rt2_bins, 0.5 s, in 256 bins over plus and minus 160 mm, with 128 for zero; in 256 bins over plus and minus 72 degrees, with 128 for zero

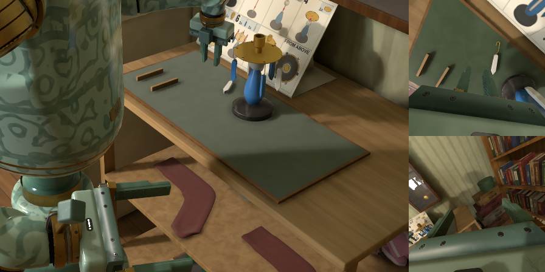R 359 -391 1085, 87 49 -7, 46 -85 -25, 110. L 220 575 823, -2 14 -99, 96 -26 -6, 27. Base. Camera 513 -1008 1656, -15 81 -56, 98 21 4

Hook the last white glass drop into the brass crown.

0 128 128 128 128 128 128 0 167 144 121 81 135 138 192 128 128 128
